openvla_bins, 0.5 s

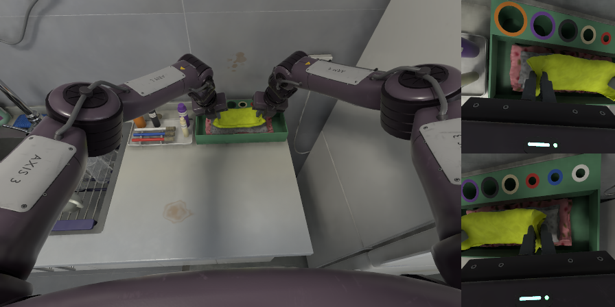R 112 -149 827, -19 24 95, 98 6 18, 8. L -53 -141 822, 16 22 96, 98 -16 -12, 7. Base. Camera 697, 0 -56 -83

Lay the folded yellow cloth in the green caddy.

128 142 148 128 128 128 17 128 142 148 128 128 128 12 128 128 128
